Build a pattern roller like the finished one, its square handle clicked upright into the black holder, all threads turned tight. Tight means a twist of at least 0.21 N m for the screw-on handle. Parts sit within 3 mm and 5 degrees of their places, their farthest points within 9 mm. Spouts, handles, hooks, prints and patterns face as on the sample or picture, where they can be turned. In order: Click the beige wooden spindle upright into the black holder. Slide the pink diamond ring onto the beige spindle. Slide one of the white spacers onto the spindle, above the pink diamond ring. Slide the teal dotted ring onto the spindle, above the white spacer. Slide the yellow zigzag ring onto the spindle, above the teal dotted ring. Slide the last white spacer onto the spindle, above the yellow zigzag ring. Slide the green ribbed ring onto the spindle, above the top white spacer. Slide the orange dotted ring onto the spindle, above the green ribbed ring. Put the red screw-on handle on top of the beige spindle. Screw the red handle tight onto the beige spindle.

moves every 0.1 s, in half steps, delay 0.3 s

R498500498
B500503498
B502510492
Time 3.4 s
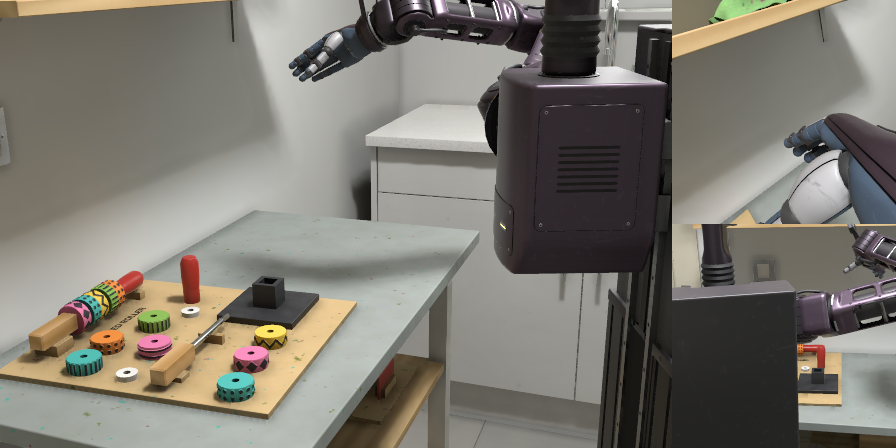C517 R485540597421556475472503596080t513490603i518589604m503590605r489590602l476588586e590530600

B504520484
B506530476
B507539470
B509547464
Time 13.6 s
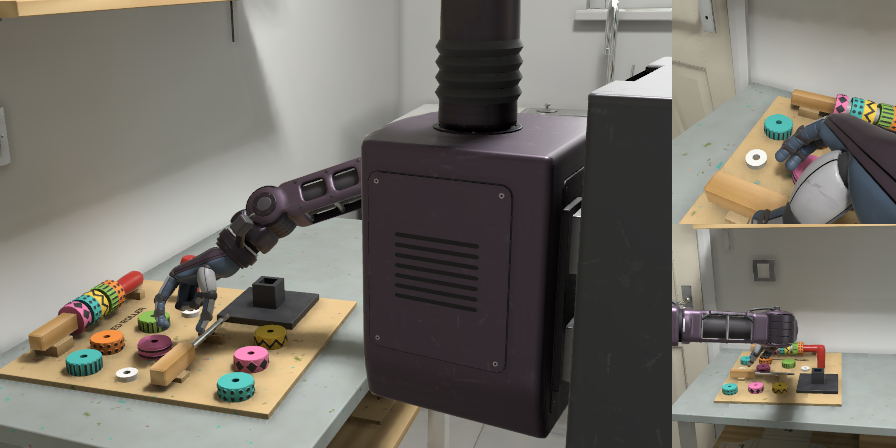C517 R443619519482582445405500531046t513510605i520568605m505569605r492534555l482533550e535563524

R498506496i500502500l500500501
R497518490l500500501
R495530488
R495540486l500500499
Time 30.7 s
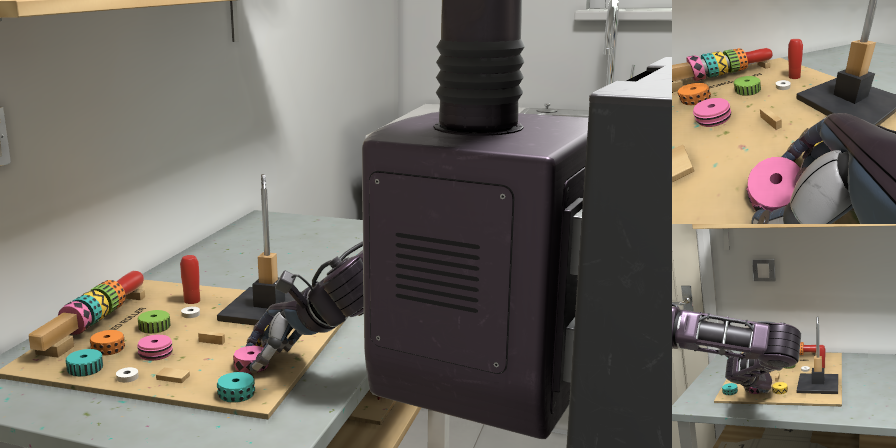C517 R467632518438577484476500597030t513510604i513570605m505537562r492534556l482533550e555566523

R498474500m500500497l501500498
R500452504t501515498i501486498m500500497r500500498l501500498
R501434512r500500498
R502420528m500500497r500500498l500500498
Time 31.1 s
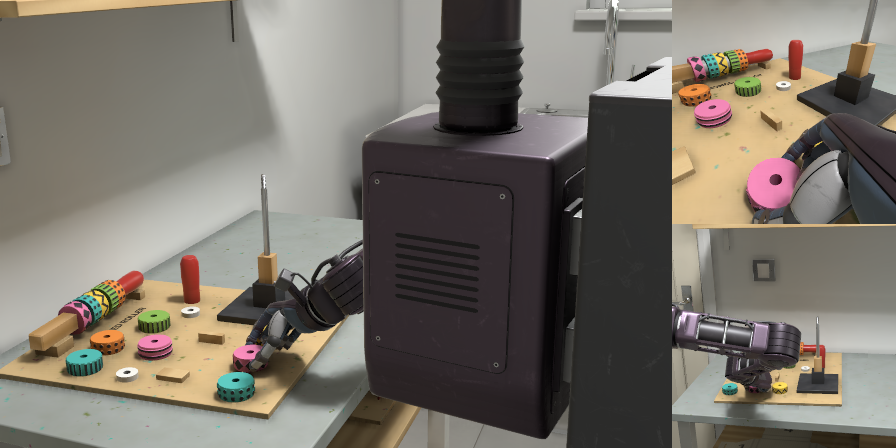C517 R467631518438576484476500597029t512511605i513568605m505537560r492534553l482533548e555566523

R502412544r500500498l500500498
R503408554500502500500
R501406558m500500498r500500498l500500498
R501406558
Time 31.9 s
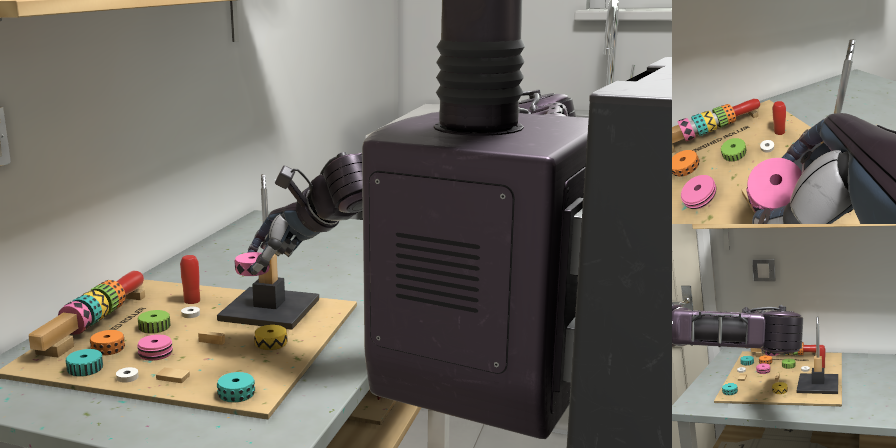C517 R468601533438577485477500597028t512511605i512568605m505537554r492534549l482533544e566554521

R501410560
R500426564r500501499l500501500
R502446568
R504472575
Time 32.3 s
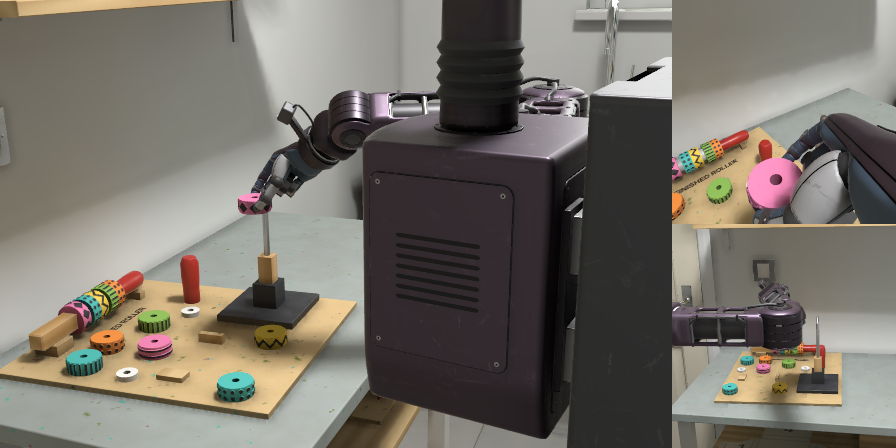C517 R468580547437577486477500597029t512511605i512568605m505538553r492535548l482534543e569550521

R504492575
R503502558
R501502536e488492501
R501500516e494490499
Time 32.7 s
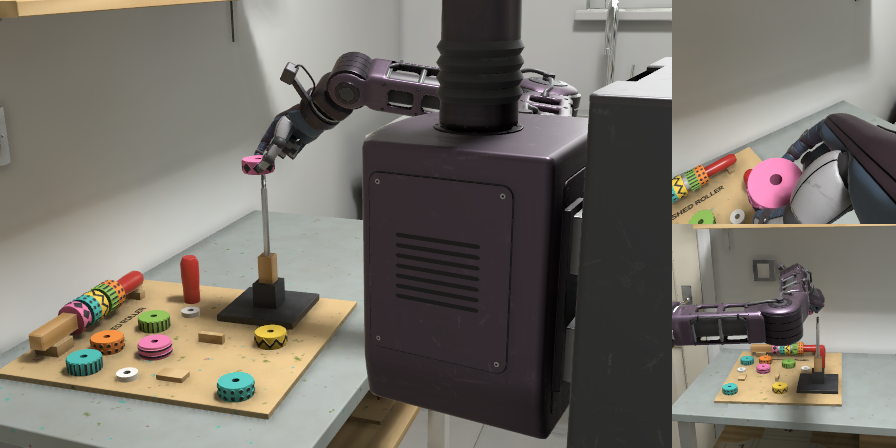C517 R469571561437577485477500597029t512511605i512568605m505538553r492535547l482535543e566549522

hold
R500500498500502500500
hold
hold
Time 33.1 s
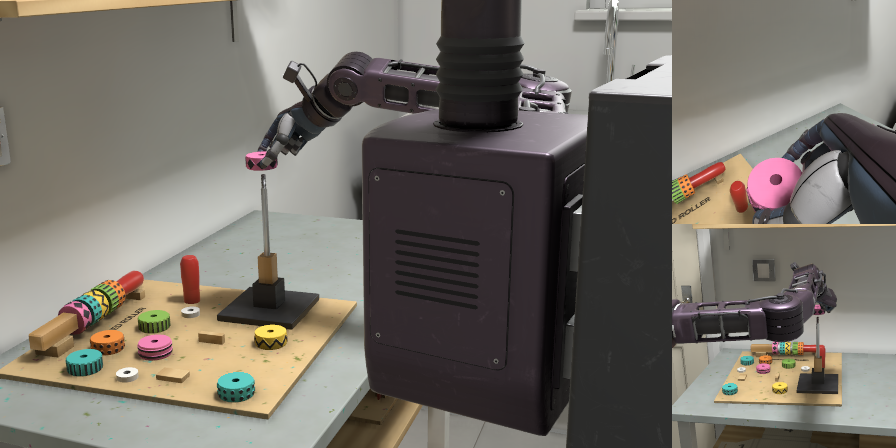C517 R469571569437577486477500597029t512511605i512568605m505538553r492535547l482535543e563547522

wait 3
R500498496
hold
R500498496
hold
hold
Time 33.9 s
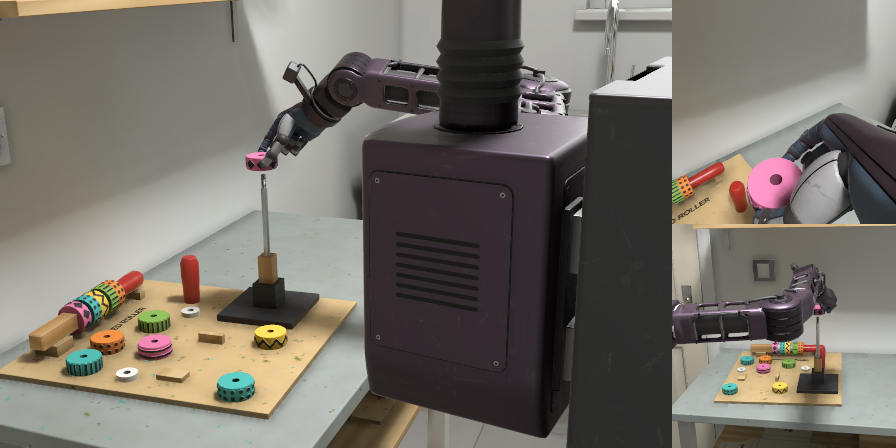C517 R469571569437577486478500598029t512511605i512568605m505538553r492535547l482535543e563547522

R500500498
R502504496
R502512496
R502516496
R502516498
R500512498
hold
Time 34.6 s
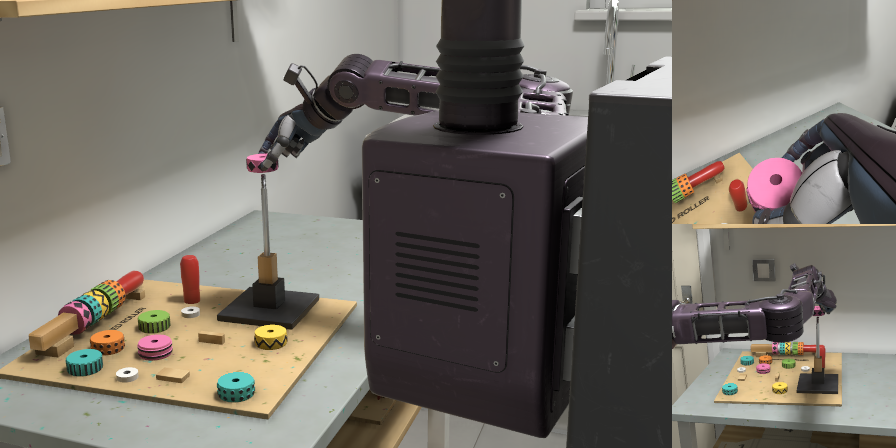C517 R470573568437577486478500598029t512511605i512568605m505538553r492535547l482535543e563548522

hold
hold
R500512498
R500528498
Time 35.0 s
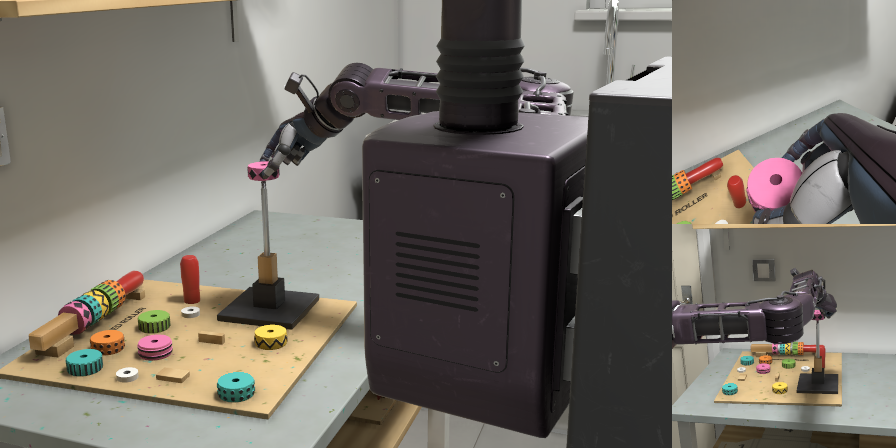C517 R470575568437577486478500598029t512511605i512568605m505538553r492535547l482535543e564548522

R500550498
R500562498
R500572496
R500572496
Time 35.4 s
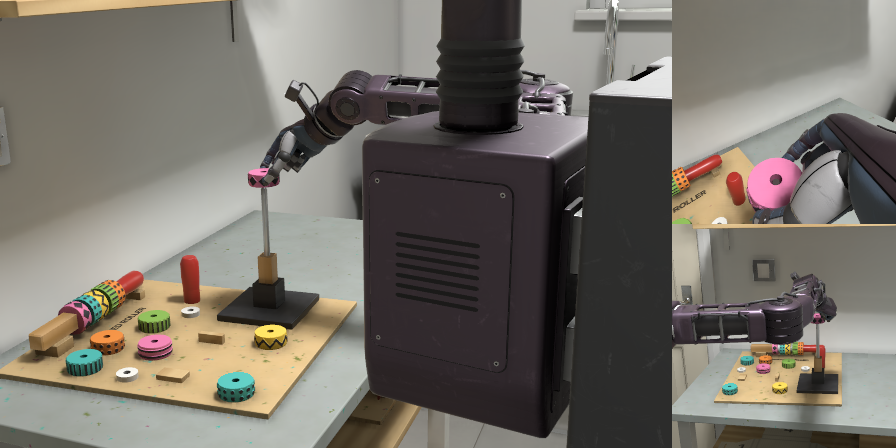C517 R470578568437577486478500598029t512511605i512568605m505538553r492535547l482535543e564549522

R500572498
R500572498
R500564498
R500556496
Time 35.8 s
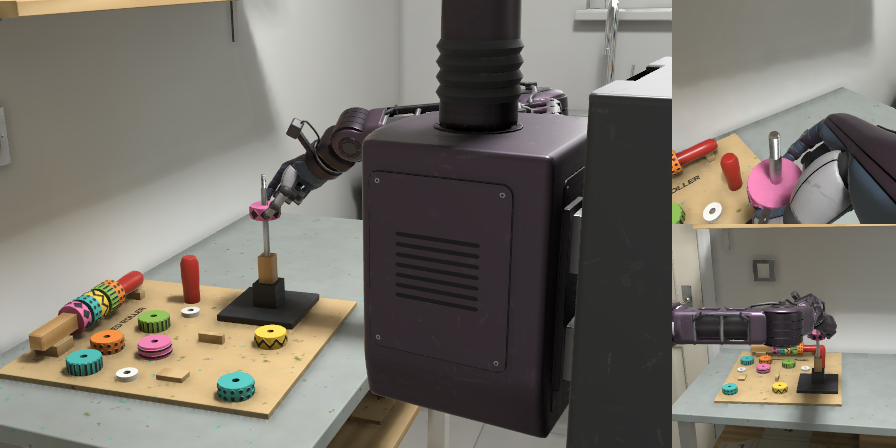C517 R470593568437577486478500598029t513512605i512568605m505538553r492535547l482535543e563552522

R502538498
R500522498
hold
hold
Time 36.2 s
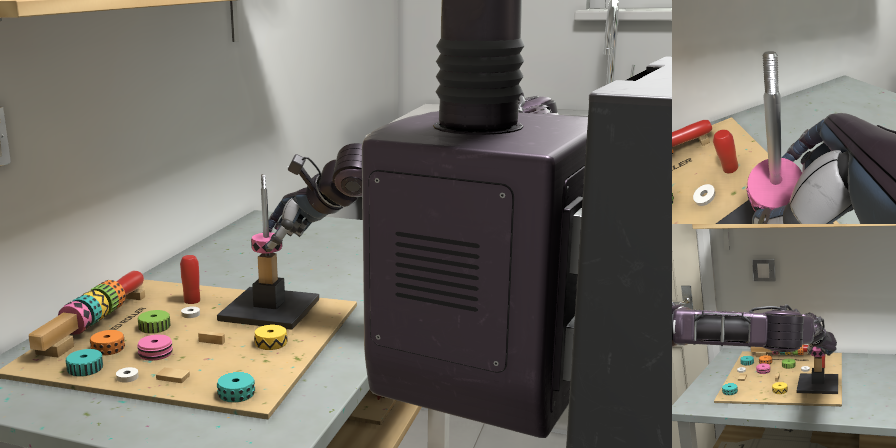C517 R470606568437577486478500598029t513511605i512568605m505538553r492535547l482535543e561555523

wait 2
Rt500507499i501493499
Rt499500500i499500500
Rt500498500i500502500
Rt500496500i500504500
Rt500496500i500504500
Ri500502500
Rm500499504r500500503l500499503
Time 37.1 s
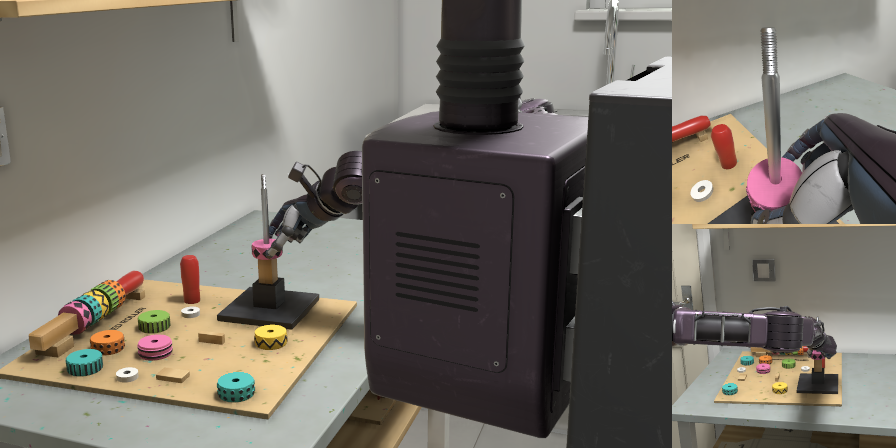C517 R470608569437577486478500598031t513510605i512570605m505538553r492535547l482535543e561556523

Rm500500505r500499503
R510494499t500497500i501503500m500500505r500498504l501498503
R530488503m500500505r500499504l501498503
R554480503t500505500i500494500m500499505r500500505l501499504
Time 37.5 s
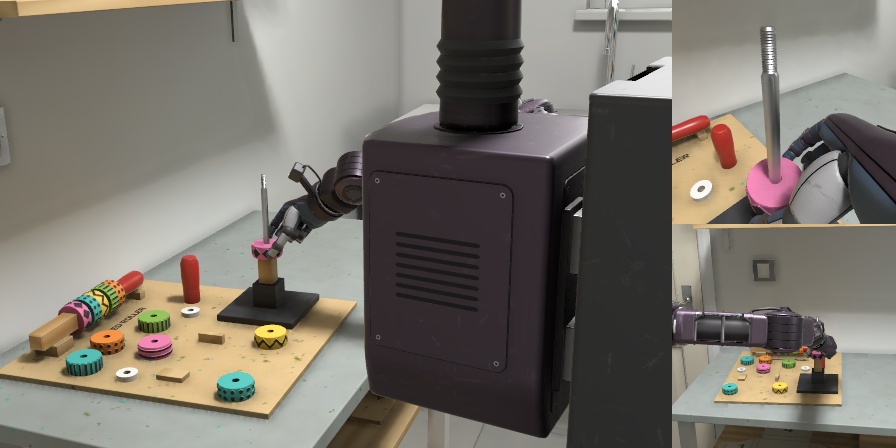C517 R470608569437577486478500598036t513506605i512573605m505537555r492535549l482534545e561556523

R572474498t500505500i500494500
R576474480500498500500i500494500
R566482456t500503500i500496500
R542490435t500503500
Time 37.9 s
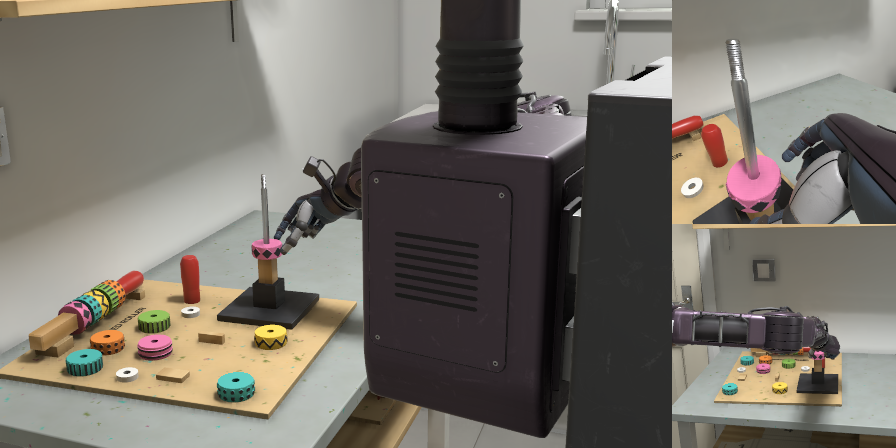C517 R477605569437577486478500598034t513507605i513571605m505537562r492534554l482532549e566555522

R510494427t500499500i500499500
R480498428t500504500i500494500m500500499r500500499l500501499
R454500434t500502500i500500501m500500499r500499500l500501500
R433502442t500505500i500496500
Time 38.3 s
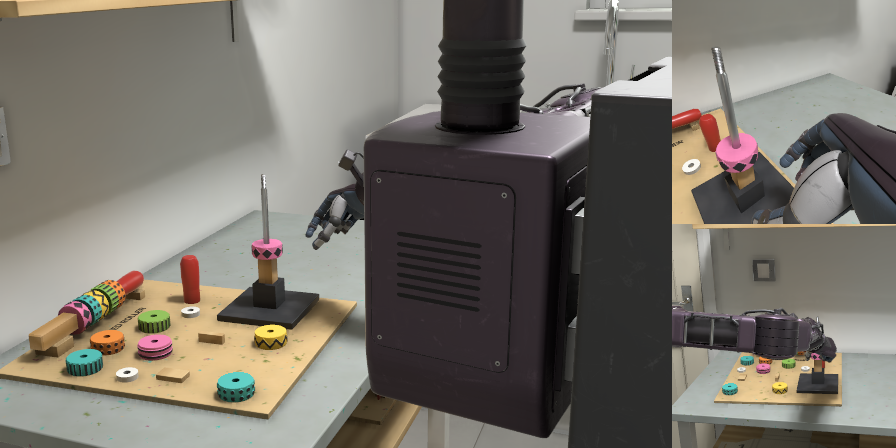C517 R489602560437577486478500597028t513511605i513566605m505536563r492534556l483532550e579552516

R422502453t500501500i500503500m500500501
R417508459m500500501
R415516457500498500500t500499500i500503500e423510530
R414528448e418512525
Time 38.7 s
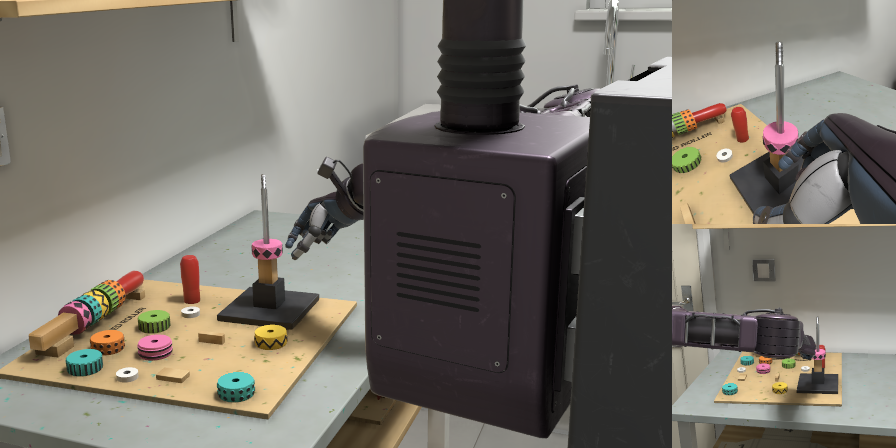C517 R481602549437577486477500597025t513513605i513564606m505536562r492533555l482533550e577552517

R417536441e412516521
R418546431
R418546429
R418546429
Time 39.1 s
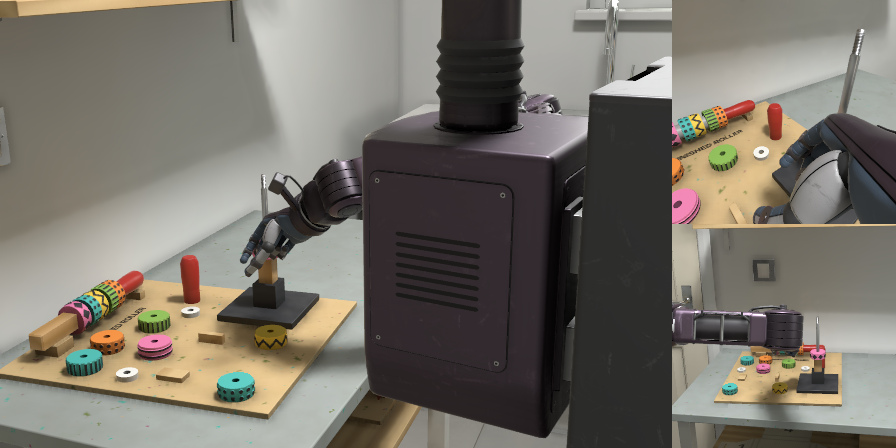C517 R462606539438577485477500597026t513513605i513566605m505536563r492533556l482533550e563554522

R418546431e400538493
R419546433500498500500e403534488
R423544435e407536480
R439536445e427530480
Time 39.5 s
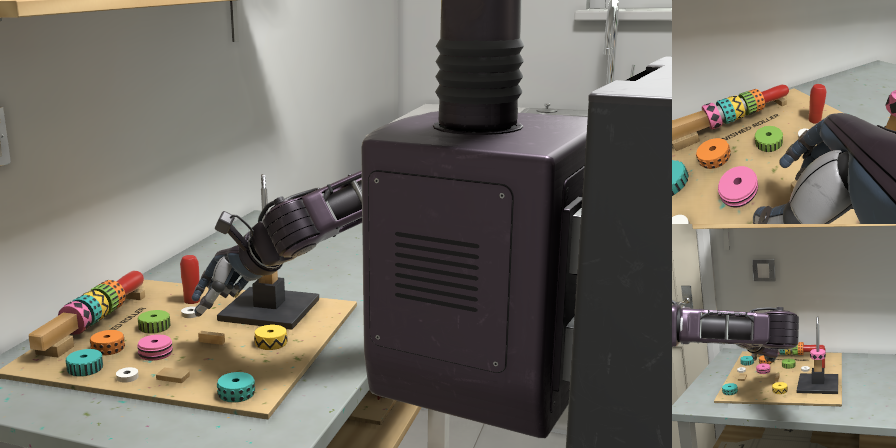C517 R448615527438577485477500597026t513513605i513566605m505536563r492533556l482533550e543561524

R457524460
R476512476
R491504489
hold
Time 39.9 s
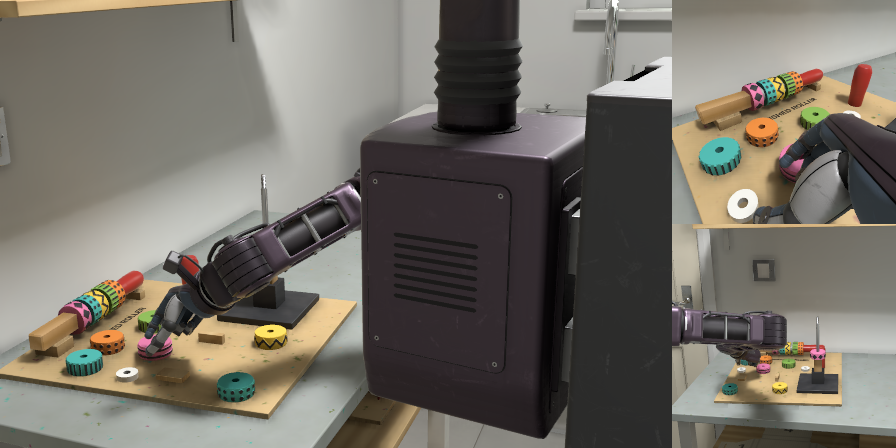C517 R433624515438577484476500597026t513513605i513566605m505536563r492533556l482533550e525568521

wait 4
R500498500
hold
hold
hold
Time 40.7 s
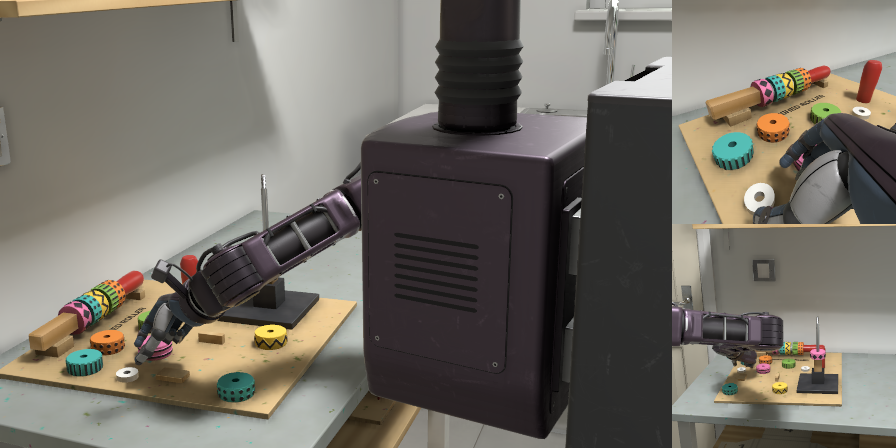C517 R429625512438577484476500597026t513513605i513566605m505536563r492533556l482533550e521570520

R496510496
R489522493
R481534490
R477536490
R485532493
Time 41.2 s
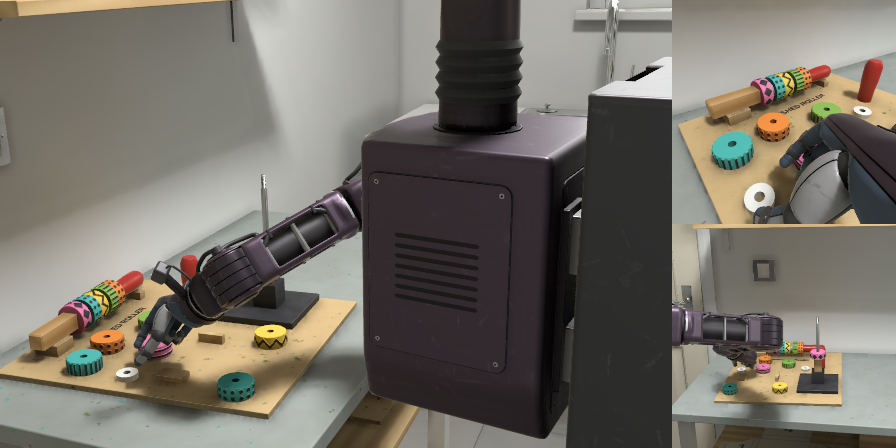C517 R429626512438577484476500597026t513513605i513566605m505536563r492533556l482533550e521570519

R490518495
R496508496
R498506496
hold
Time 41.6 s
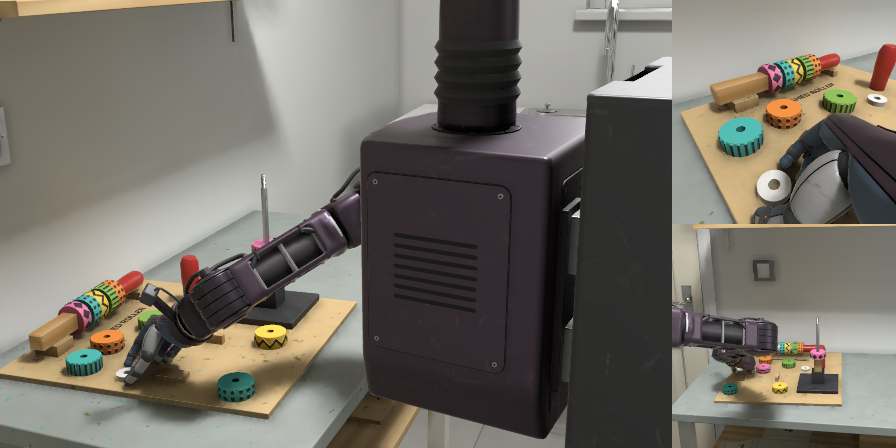C517 R425633511438577484476500597026t513513605i513566605m505536563r492533556l482533550e517574517

Rt498499500
hold
Rt499503500i500497500
R498504498t499506499i500494499m500500498r500501498l500500498
Rm500500497r500500497
Rt499506499l500500498
R500502496t499504500i500496500m500500497r500500498l500500498
R500500496r500500498l500500498
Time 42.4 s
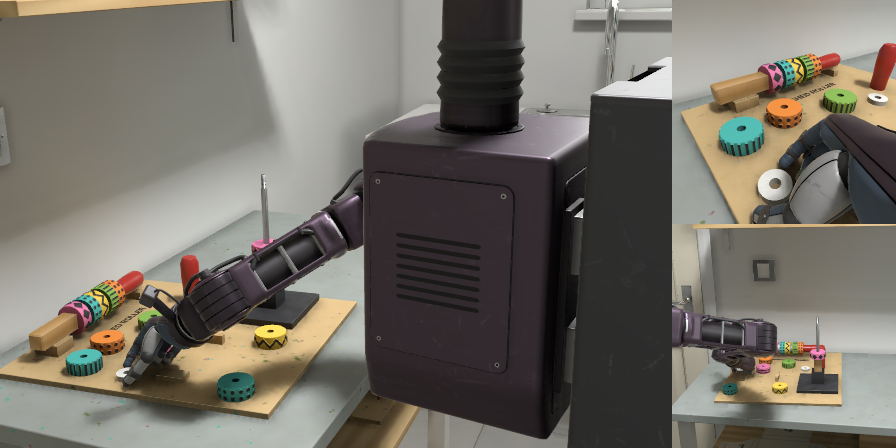C517 R425633511438577485476500597024t514514604i513565605m505536562r492534555l482533550e516575516

R500494496t499503500i500496500m500500498
R500480498t499503500i500496500m500500498r499501499
R504460502500502500500e505474510
R509442509500504500500t500504500e513460517
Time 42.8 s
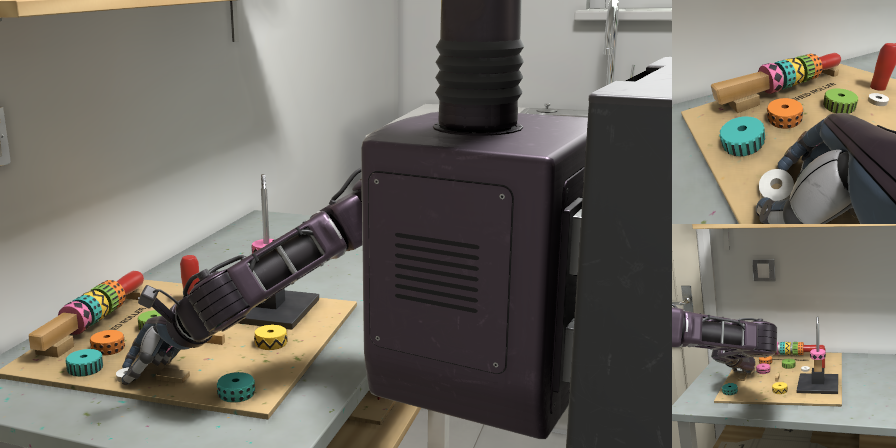C517 R425633511438577485476500597017t514519604i513561605m505536558r492534552l482533547e516575516

R520430524500506500500i500497499
R535424541500506500500t500505499i500496499
R544422552500508500500m500500501
R549422558500508500500
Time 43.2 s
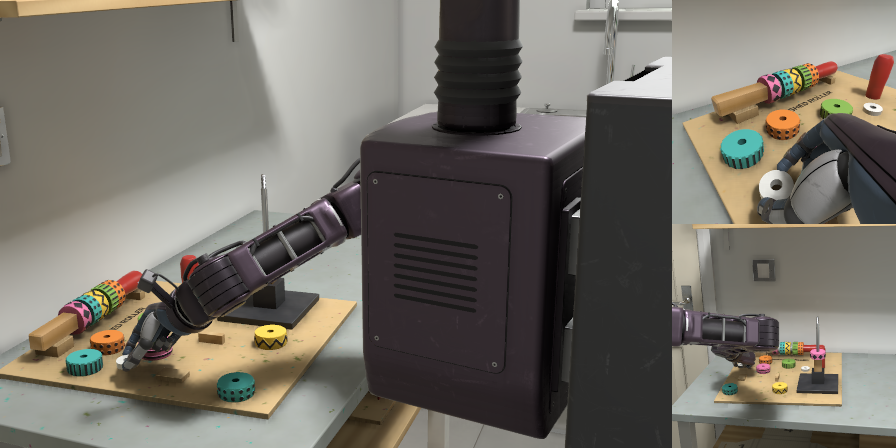C517 R425627512438577485477500597015t513520604i513559605m505536557r491534551l482533546e517571518

R551420563500508500500t501504499e567448520
R553422563500508500500
R553420565502510500500
R551420563500510500500
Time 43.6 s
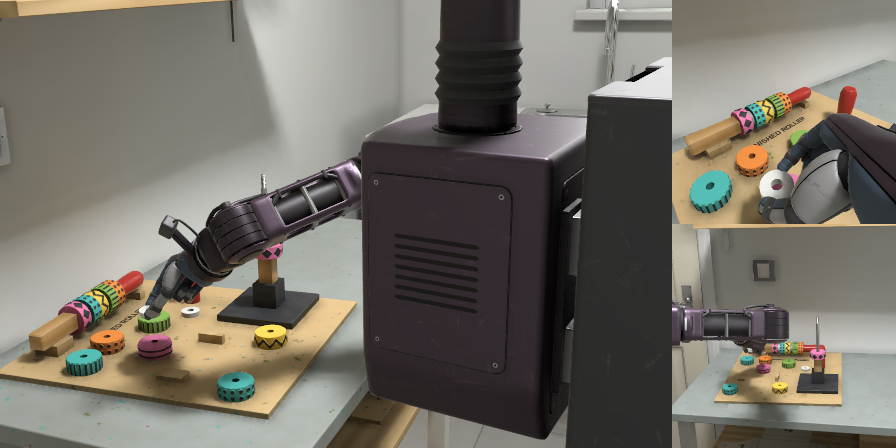C517 R433611522437577488482500598014t513521604i513559605m505536557r491534551l482533546e528562523

R551420565500508500500
R551422563500508498500
R551422563502508500500
R551420563500510500500
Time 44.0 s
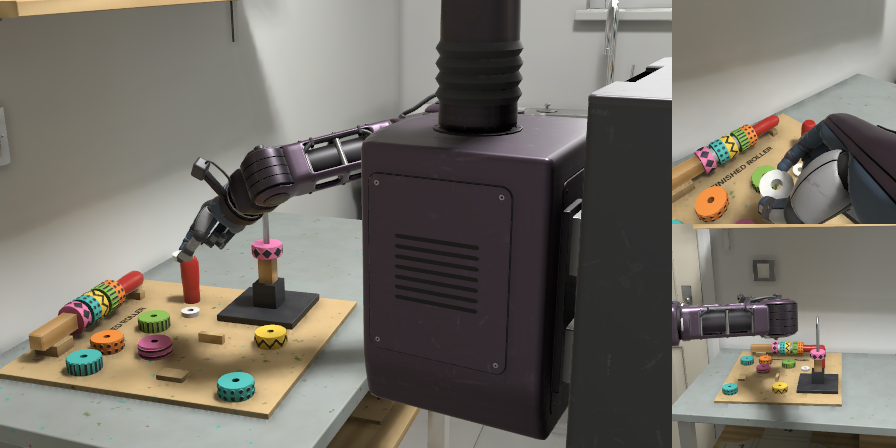C517 R443598534436577492488500599014t513521604i513559605m505536557r491534551l482533546e541553525

R553428565500510500500
R552440567500508500500
R553464565500508500500e541488491
R553486565502508500500
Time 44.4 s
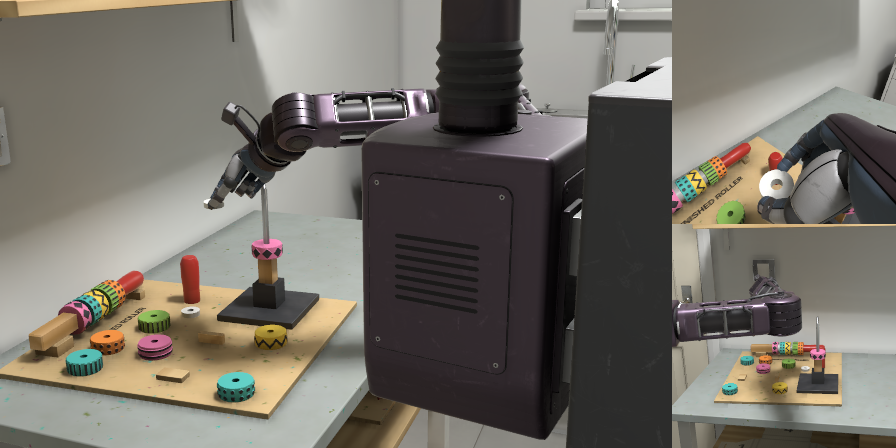C517 R454580548436577496494500600014t513521604i513559605m505536557r491534551l482533546e552549525

R545498556502506500500
R533504539500504500500
R518502522
hold
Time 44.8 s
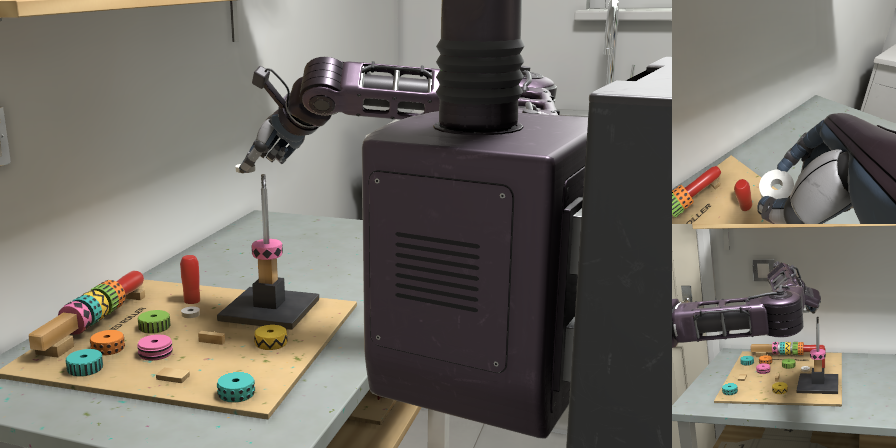C517 R464572561436577499499500600014t513521604i513559605m505536557r491534551l482533546e559546523

hold
hold
hold
hold
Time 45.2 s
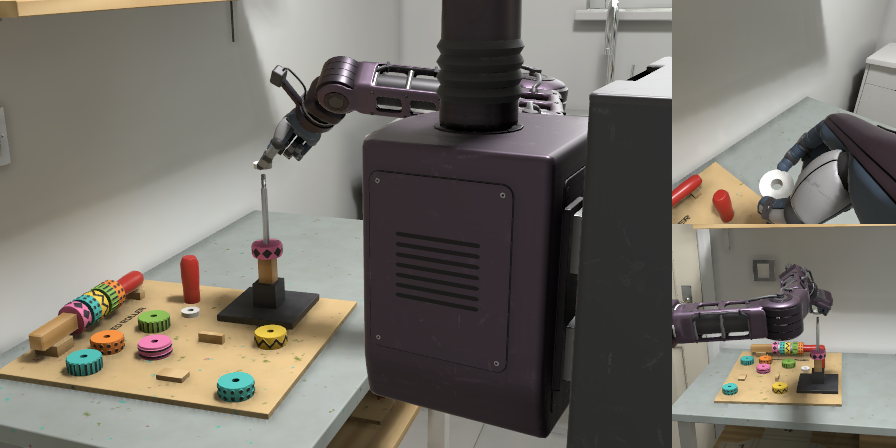C517 R470572568436577501501500600014t513521604i513559605m505536557r491534551l482533546e562547523

R498500496
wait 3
R498502498
R498504498498500498500
R500512500496500498500
R500518500
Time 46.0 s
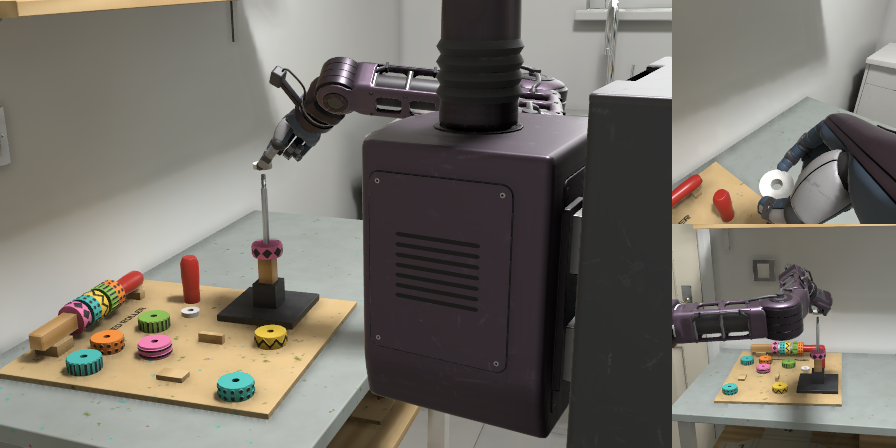C517 R470573568436577501501500600014t513521604i513559605m505536557r491534551l482533546e562547523

R500530498498500500500
R500542498
R500558498
R500570498
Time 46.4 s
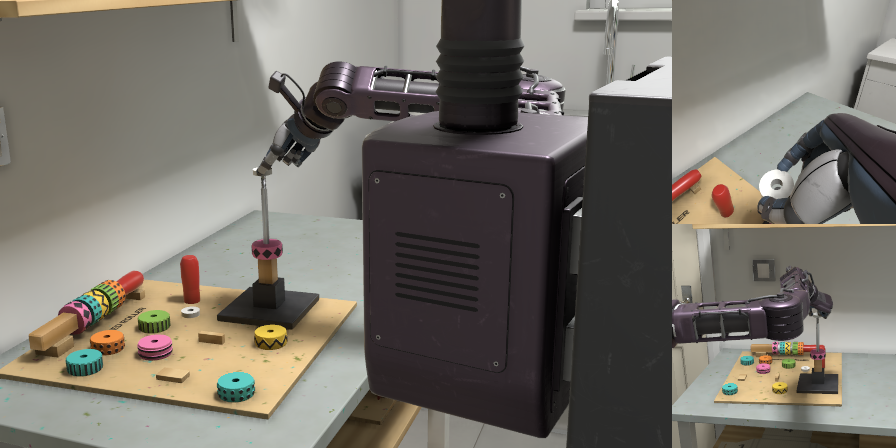C517 R469575568436577499501502600014t513521604i513559605m505536557r491534551l482533546e561548523

R500578498
R500576498
R500570496
R500562496
